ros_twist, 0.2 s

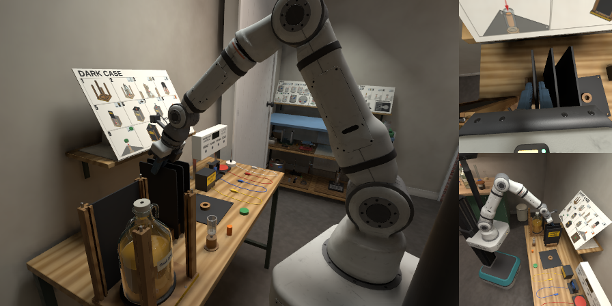R 621 251 262, 46 22 -86, 44 -90 1, 12. Base. Camera -82 525 586, 73 -60 -34, -62 -78 4

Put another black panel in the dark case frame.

twist: {linear: {x: 0.000, y: 0.000, z: 0.000}, angular: {x: 0.00, y: 0.00, z: 0.00}}
gripper: {position: 0.000}
cmd_vel: {linear: {x: 0.000, y: 0.000}, angular: {z: 0.00}}
